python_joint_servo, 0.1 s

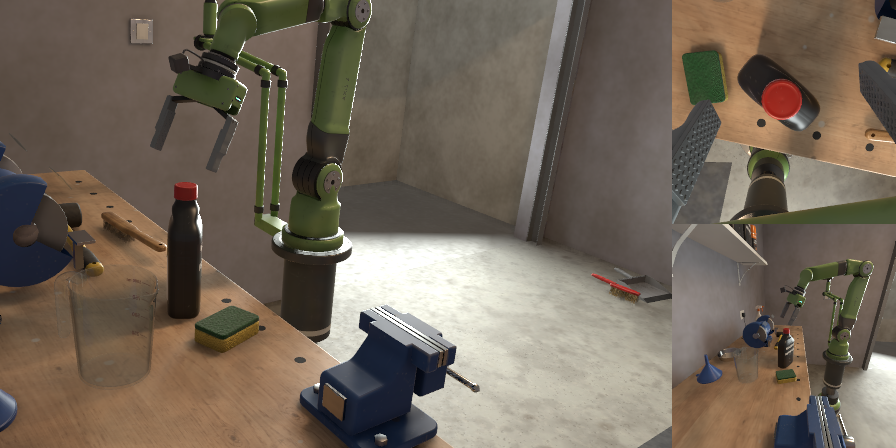R joints -8 -13 115 -18 63 143, 313 44 282, 40 5 -91, 45 -88 15, 104. Camera 796 1043 551, -60 -73 -32, -79 61 9
arm.servo_j([-0.145, -0.231, 2.012, -0.306, 1.106, 2.487])
arm.gripper.move(0.104)

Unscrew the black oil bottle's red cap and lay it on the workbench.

arm.servo_j([-0.116, -0.193, 1.984, -0.313, 1.161, 2.671])
